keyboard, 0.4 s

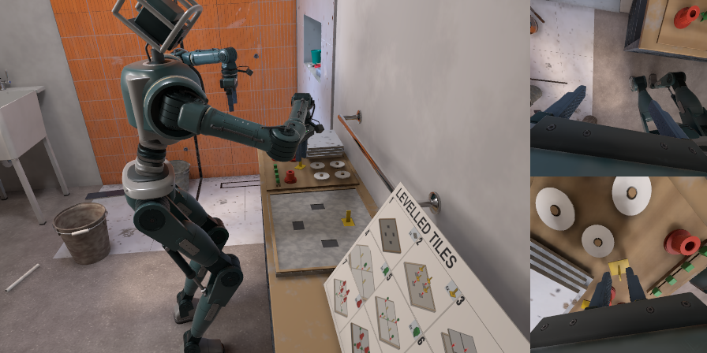R 104 581 1264, -2 100 1, -58 0 -81, 26. L -164 468 1595, 1 100 -1, -4 -1 -100, 110. Base. Camera 635, -2 46 89, 100 5 0

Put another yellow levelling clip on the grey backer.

R> f10 w1
